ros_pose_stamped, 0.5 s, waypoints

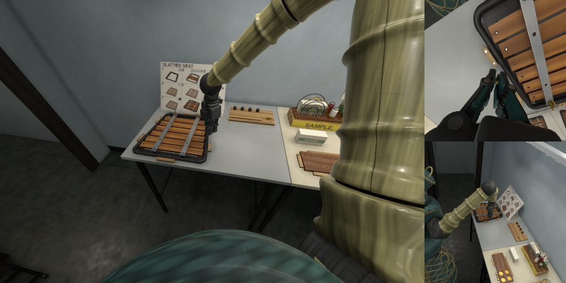R 684 -203 95, 0 -1 -100, 94 33 0, 8. Base. Head -18 45. Camera 127 -25 594, 67 -22 -71, -31 -95 0
pose: {position: {x: 0.6835, y: -0.2027, z: 0.0951}, orientation: {x: 0.577, y: 0.817, z: -0.002, w: 0.003}}
gripper: {position: 0.0079}
base: {forward: 0.0000, left: 0.0000, turn_left: 0.000}
head: {pan: -0.316, tilt: 0.785}

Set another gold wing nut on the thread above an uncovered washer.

pose: {position: {x: 0.6421, y: -0.0702, z: 0.0859}, orientation: {x: 0.460, y: 0.888, z: 0.000, w: 0.000}}
gripper: {position: 0.0000}
head: {pan: -0.314, tilt: 0.785}
